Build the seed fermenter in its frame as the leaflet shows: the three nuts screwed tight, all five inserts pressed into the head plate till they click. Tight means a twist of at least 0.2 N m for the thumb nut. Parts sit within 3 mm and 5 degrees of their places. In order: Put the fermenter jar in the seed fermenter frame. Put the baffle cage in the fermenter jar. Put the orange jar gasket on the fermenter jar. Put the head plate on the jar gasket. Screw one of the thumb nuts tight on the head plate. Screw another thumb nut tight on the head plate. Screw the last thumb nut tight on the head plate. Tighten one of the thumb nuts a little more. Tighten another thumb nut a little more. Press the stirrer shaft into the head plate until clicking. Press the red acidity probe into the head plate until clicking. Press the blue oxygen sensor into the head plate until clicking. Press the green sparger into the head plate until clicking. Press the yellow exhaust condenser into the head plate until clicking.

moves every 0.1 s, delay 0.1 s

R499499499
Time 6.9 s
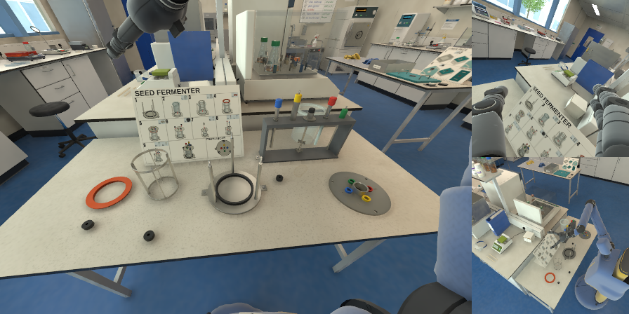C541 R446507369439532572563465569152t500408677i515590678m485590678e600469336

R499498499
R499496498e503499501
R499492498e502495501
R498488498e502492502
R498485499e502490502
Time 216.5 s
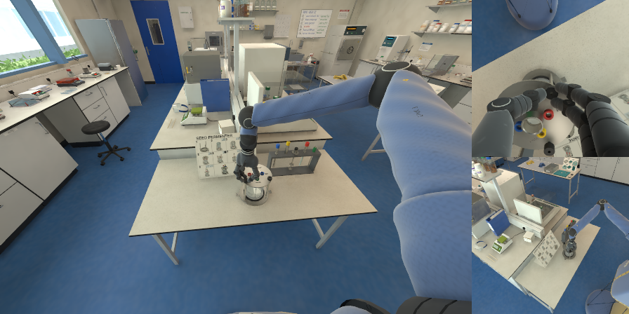C541 R513663391500600500411500546010t500481675i515517677m485511676e609536365

R499499499500498500500
hold
hold
hold
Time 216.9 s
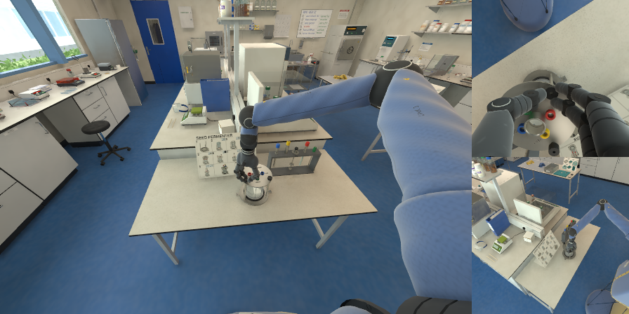C541 R513663391500600499411500546010t500482675i515518677m485511676e609537365

hold
R499498498500513500500
R499498498500524500500e501505500
R499499498500519500500
Ri500480491m500489495
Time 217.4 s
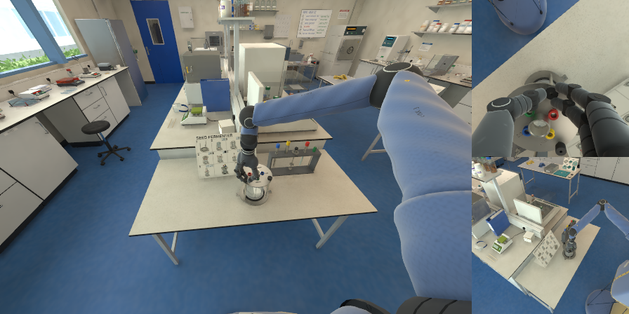C541 R513663391499600499422500563010t500481675i515518677m485511676e609537365

hold
hold
R498498498t500512495i500489496m500494498
R498497497t500499500i500499500m500500501
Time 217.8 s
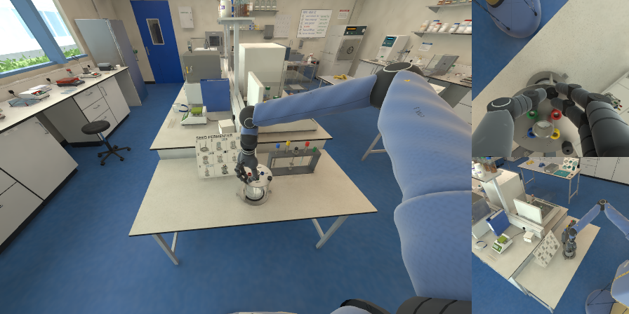C541 R513663391499600499424500564010t500481675i515518677m485511676e610537365

R497497497t500498500i500501500m500501500
R498497497t500498500i500502500m500502500
R498497497t500497500i500503500m500504499
Rt500495500i500505500m500510500
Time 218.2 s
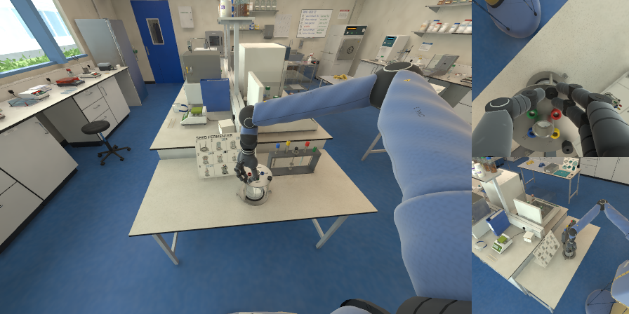C541 R513663391499600499424500565016t500478676i515520678m485513677e609537364

R498497498m500512501
Rt500498501m500512501
Rm500506501
Rt500500501m500501501
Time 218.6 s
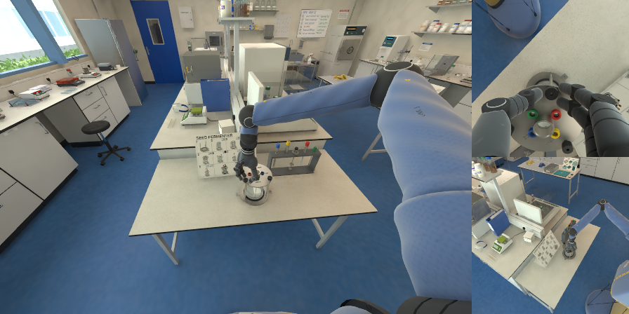C541 R513662391499600499424500565028t500474676i515525678m485526677e610537365

hold
hold
Rm500499500
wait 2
R500483500500498499500
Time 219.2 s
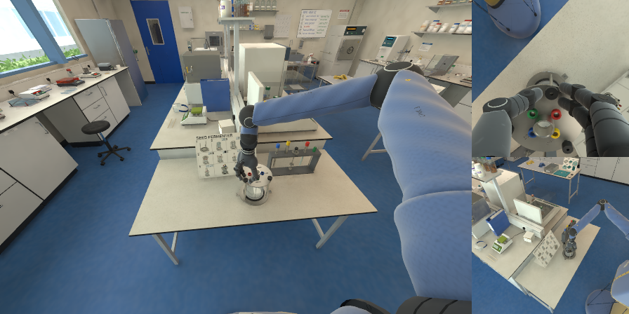C541 R513662391499600499424500565028t500474677i515525678m485525678e610537365

R501469503500493499500
R503467511501479500500
R506478519500466500500e500477495
R509488525500458499500e494475497
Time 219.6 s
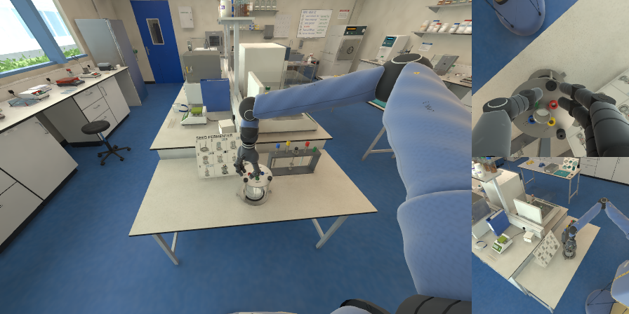C541 R514652394500600500412500548028t500474677i515525678m485525678e610529363

R509495526500456499500e491481499
R508498525500455499500e493489500
R509499524500455500500e494492500
R509498524501455500500e494492500
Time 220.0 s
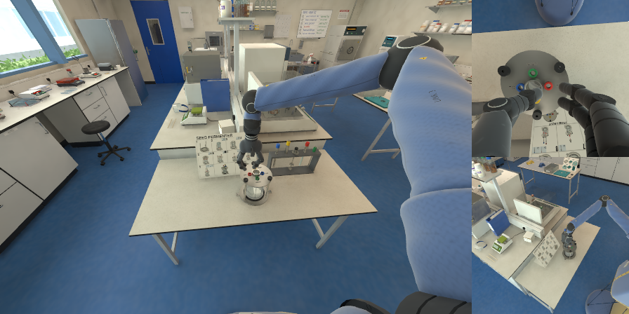C541 R518651405501600499401500486028t500474677i515525678m485525678e607522362

R510497525501456500500e493491500
R509498524501456500500e491492501
R509498525501456500500e490492501
R507501524501458500500e493501503
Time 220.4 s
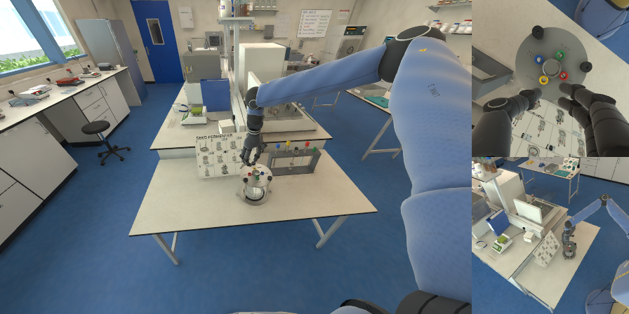C541 R522651416500600500429500429028t500474677i515525678m485525678e604517362

R507505521500461500500e498516506
R506512515500469500500e501524507
R505519510501480500500
R502522505501489499500
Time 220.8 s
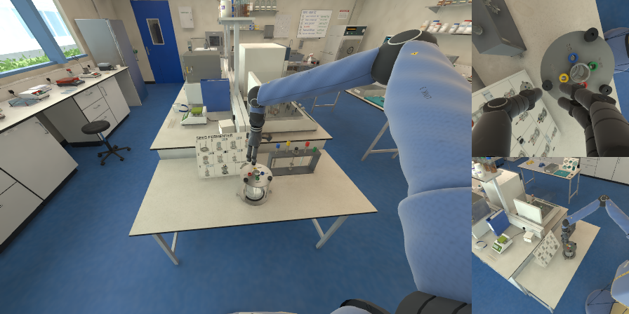C541 R525654424500600499473499404028t500474677i515525678m485525678e604523364

R500521501
R498514499
R498506498
hold
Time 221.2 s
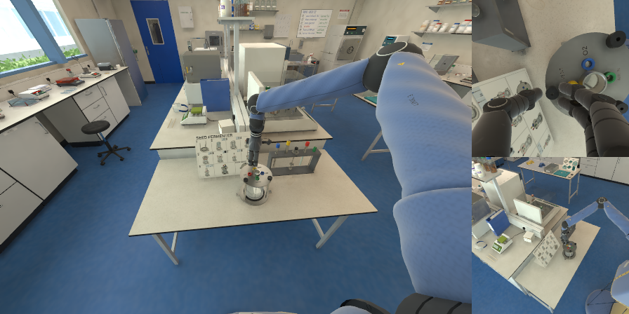C541 R526662425501600500479500402028t500474677i515525678m485525678e602527365

hold
hold
hold
hold
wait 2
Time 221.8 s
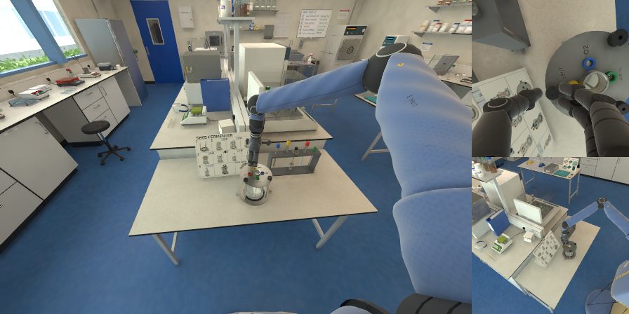C541 R526662425501600500478500402028t500474677i515525678m485525678e602527365

R498499499500503500500t500506500i500495500m500495500
R497499499500506500500
R498500498500508500500t500506500i500495500m500495500
R498500498500508500500t500506500i500499500m500494500
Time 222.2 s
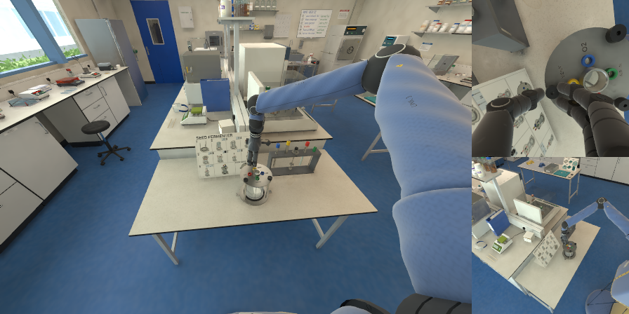C541 R525663425501600500472500404019t500479677i515521678m485521678e602528366

R499499498500510500500t500501500i500501500m500495500
R499499498500515500500i500501500m500494500
R500499498501526500500t500506498i500496499m500497499e504510501
R500499498501535500500t500517494i500488496m500491496
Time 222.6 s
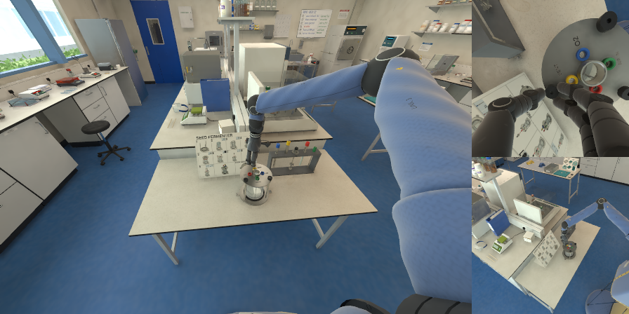C541 R525663425500600500450500414016t500480677i515521678m485515678e603530366

R501499498500535500500t500525489i500482493m500485493
R500499497500529500500t500527487i500480492m500485493
R499499497500526500500t500527487i500479492m500486494e502510501
R499498497500525500500
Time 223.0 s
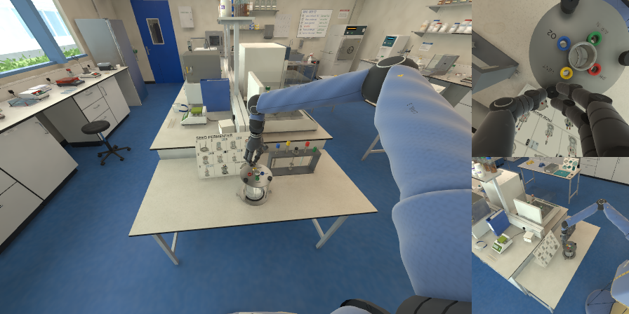C541 R526663425500600500417501444010t500483677i515519678m485511676e605535365

R499498497500525500500i500480492
R499498497500525500500
R499498497500525500500e501509501
R498498497500525500500
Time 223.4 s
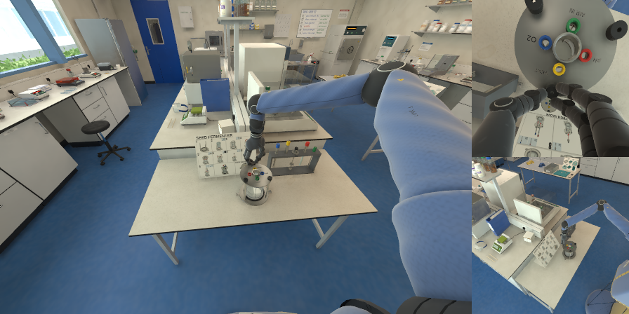C541 R526663425501600500403501476009t500483677i515519678m485511676e607538365

R498498497500525500500
R498498497500524501500
R498498497500518500500e500506501
R497498497500512500500
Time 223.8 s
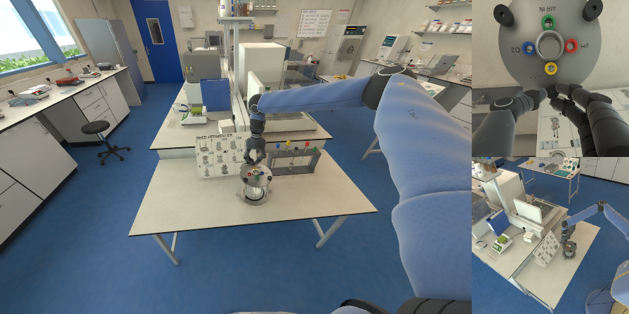C541 R526663425500600500400500507009t500483677i515519678m485511676e608540365

R497498497500509500500
R497498497500509500500
R497498497500509500500
R497498497500509500500
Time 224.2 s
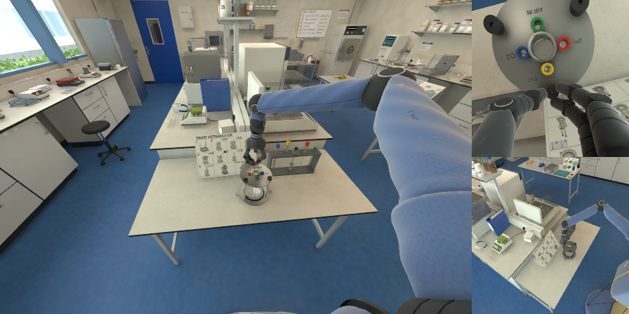C541 R526663425501600500402501520009t500483677i515519677m485511676e608541365

R497498497501509500500
R497498497501509500500
R497498498500508500500e497498501
R497498498500508500500e496495501
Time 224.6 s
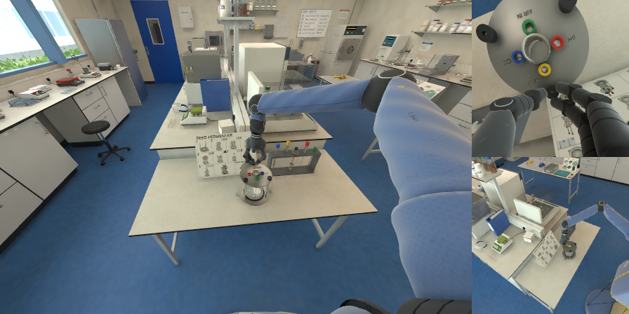C541 R526663425501600500405501531009t500483677i515519677m485511676e608541365

R497498498500509500500e495493501
R497498498500509501500
R497498498500509501500e498501501
R497498498500509500500
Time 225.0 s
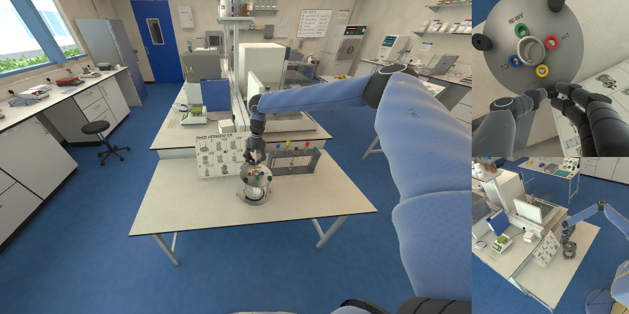C541 R527663425500600500409500542009t500483677i515519677m485511676e608539365

R497498498500509500500
R497498498500509500500
R499498499500500500500
hold
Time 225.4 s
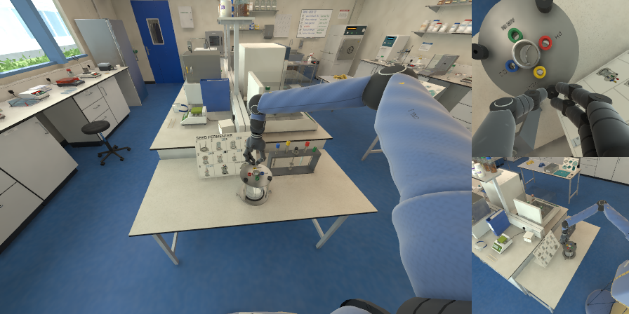C541 R527663425500600500413500549009t500483677i515519677m485511676e608539365

hold
hold
hold
R498498498500509500500
R498498498500516500500
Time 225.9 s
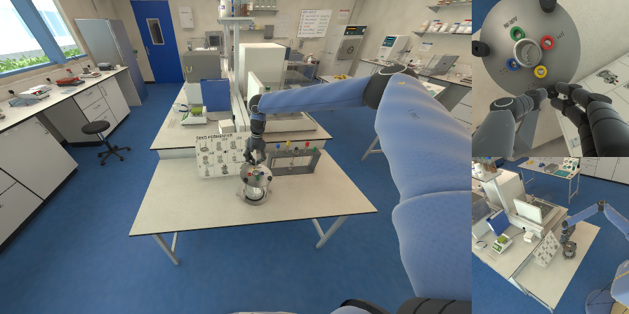C541 R527663425500600500412500548009t500483677i515519677m485511676e609540365

R499498498500513500500
hold
hold
R498498498t500519491i500485495m500490496
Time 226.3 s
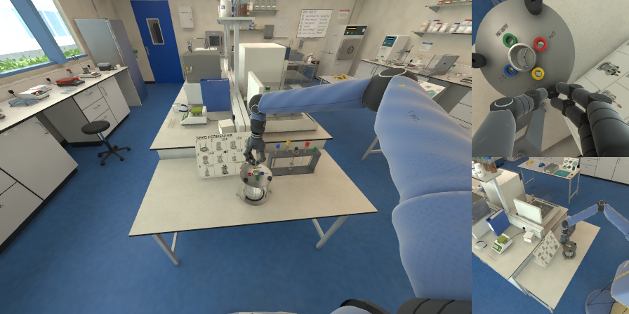C541 R527663424500600500420500559010t500483677i515519678m485511676e609541365

R497497498t500507498i500495499m500497499
Rt500499500i500501500m500501500
R497497497t500498500i500502500m500502500
R498496497t500497499i500503499m500502499
Rt500497499i500504499m500503499
Rt500493500i500506500m500510501
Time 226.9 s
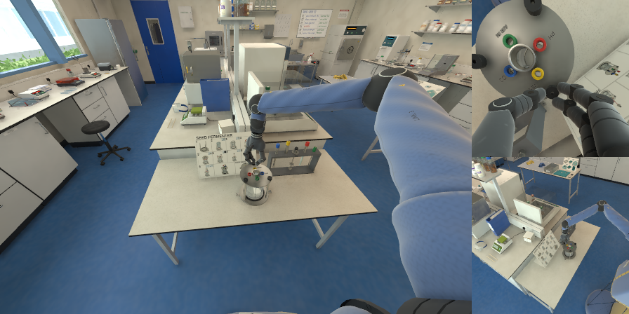C541 R527663424500600500420501560016t500480677i515523678m485515677e609541365

Rt500495500m500511501
Ri500501500m500511501
Ri500498500m500504501
Rm500500501
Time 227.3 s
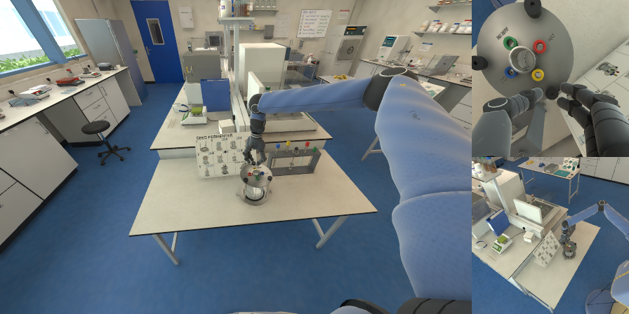C541 R526662424500600500420500560029t500474676i515527678m485526678e609541365

hold
Rm500498500
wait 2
R499482499e497485499
R499466499e496467496
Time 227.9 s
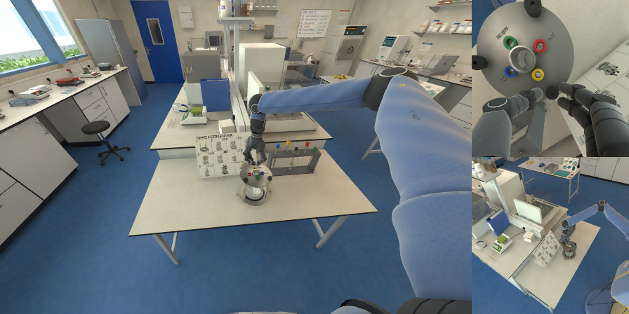C541 R527662424500600499420501560028t500474676i515525678m485525678e609538365

R499461499e497467495
R499470497e497481497
R500482499
hold
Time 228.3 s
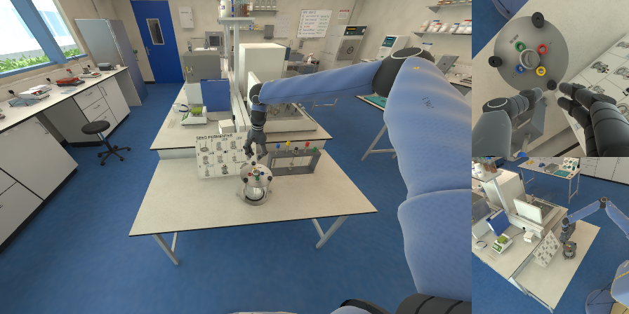C541 R527649424500600500420500560028t500474676i515525678m485525678e609528363

R499500499
hold
hold
hold
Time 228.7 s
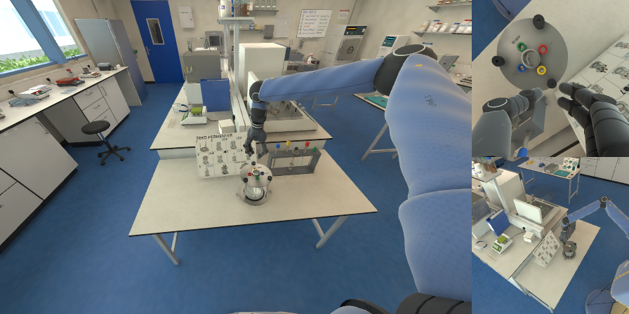C541 R527648424500600499420500560028t500474676i515525678m485525678e609528363

R499497498
R498497498
hold
hold
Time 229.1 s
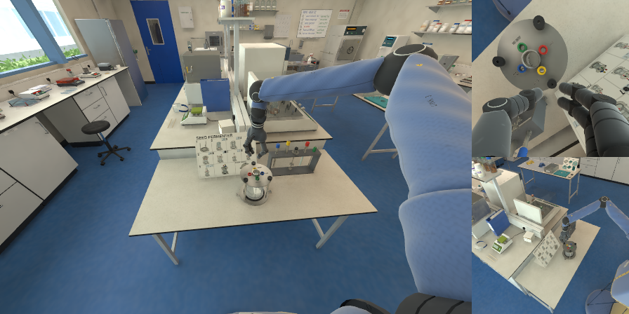C541 R526648424500600500420500560028t500474676i515525678m485525678e609528363

hold
B500498500
B500490500
B500480500
B499470500
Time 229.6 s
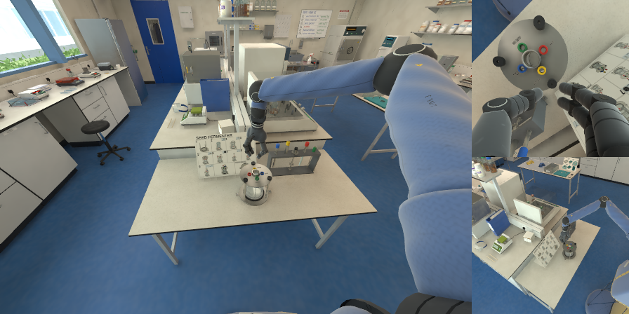C541 R527648424501600500420501560028t500474676i515525678m485525678e612528363

B499462499
B499457499
B500455500
B500455500
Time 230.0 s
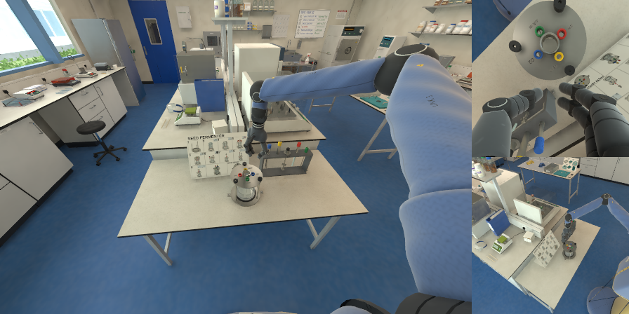C541 R527648424500600500420500560028t500474676i515525678m485525678e611528363

B499459499
B499465499
R498498498 B500474500
B500485500
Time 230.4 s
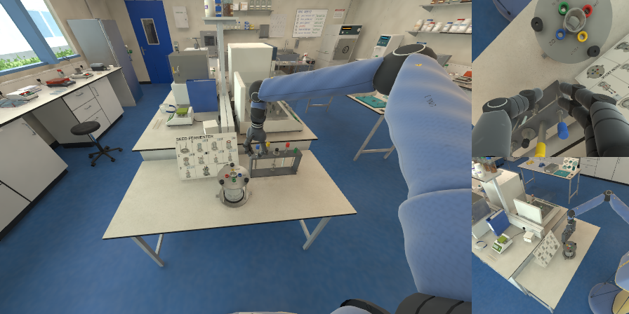C541 R526648424500600500420500560028t500474676i515525678m485525678e608527363

hold
hold
hold
hold
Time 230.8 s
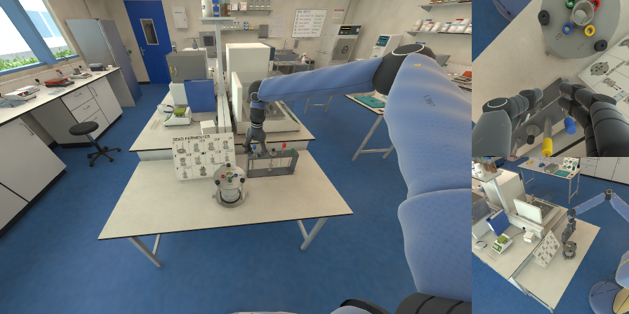C541 R526648424500600500420501560028t500474676i515525678m485525678e608527363

hold
R508492505500489500500i500499500
R514484511500477500500
R521476516500466500500
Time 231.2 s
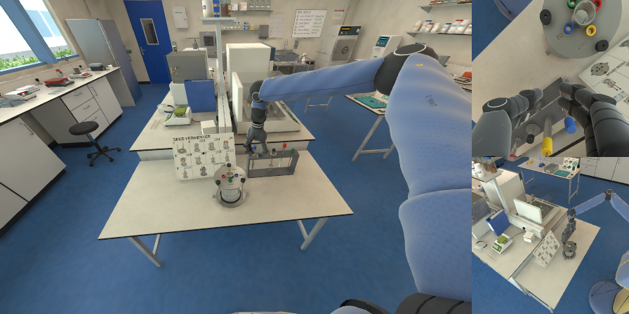C541 R528646425500600499414500551028t500474676i515525678m485525678e609525362

R526473519500460500500e504478492
R528471520501458500500e502476492
R528471520501458500500e500478493
R528473520500459500500e498481494
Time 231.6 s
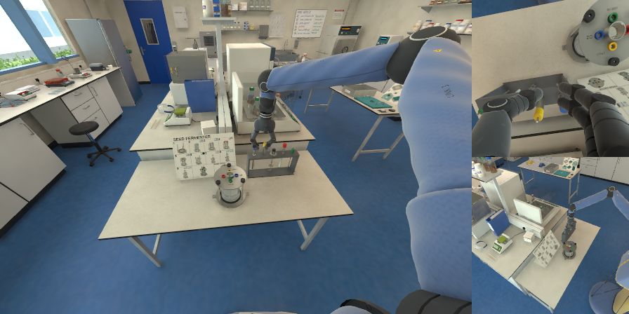C541 R539636434500600500400500497027t500474676i515524678m485525678e612515358

R528475521500459499500e495481495
R527480521501458499500e493484497
R527486520501458500500e493488498
R526500519500460500500e497507504
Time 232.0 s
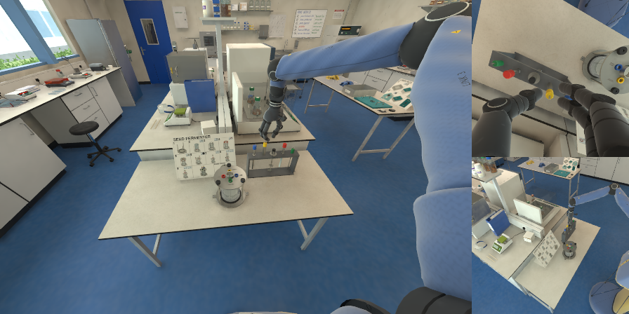C541 R551627443499600500420499440027t500474676i515524678m485525678e610507355

R525518519500461499500e499524510
R519538514500471499500e502537513
R510549507501484499500e502539513
R503546501501493499500
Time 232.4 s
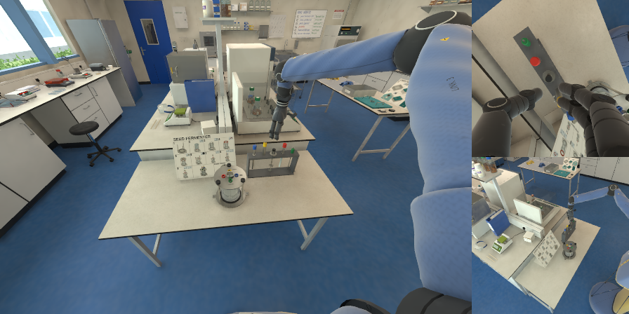C541 R561637450499600499456498410027t500474676i515524678m485525678e611519359

R499534499
R498519497501500500500e502522505
hold
hold
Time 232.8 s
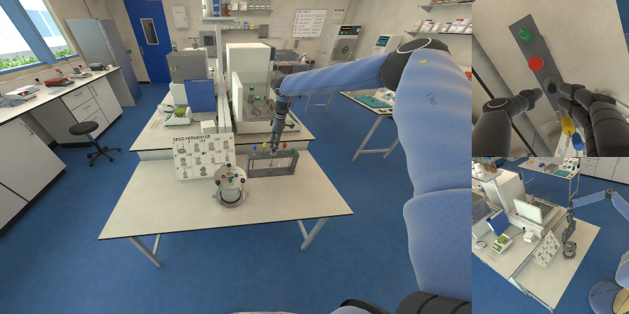C541 R561650450500600499459499409027t500474676i515524678m485525678e612526361

hold
R499499499
hold
R499499499
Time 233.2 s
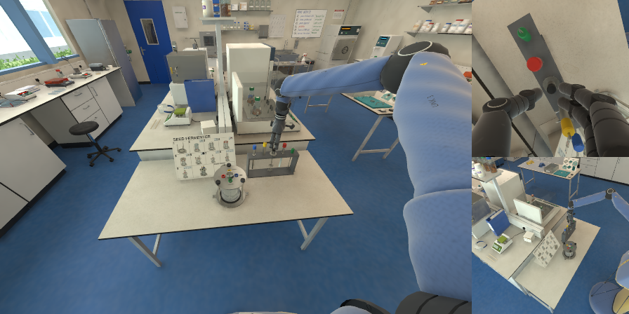C541 R561650451500600499459499409027t500474676i515524678m485525678e612526361

R500499499
R500499499
hold
hold
